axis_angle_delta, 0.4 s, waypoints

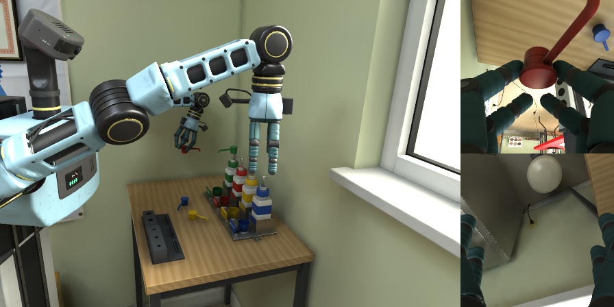R 576 -114 421, 0 0 -100, 0 100 0, 112, tips 19 -66 131, 19 66 131, -19 66 131, -19 -66 131. L 249 629 202, -32 -28 -91, 65 -76 0, 24, tips 19 21 131, 19 -19 131, -19 -12 129, -19 11 129. Base. Camera 553 -787 642, -6 95 -31, 100 7 4

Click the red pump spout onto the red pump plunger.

right position: 0.0 0.0 0.0; rotation: 0.74 0.67 0.01 0.1
left position: 5.0 -0.8 4.2; rotation: 0.00 0.00 1.00 37.3; gripper: 0.9; thumb: 0.0 -0.2 -0.1; index: 0.0 0.4 -0.1; middle: 0.0 -0.4 0.1; ring: 0.0 0.4 0.1
base: 0.0 0.0 0.0
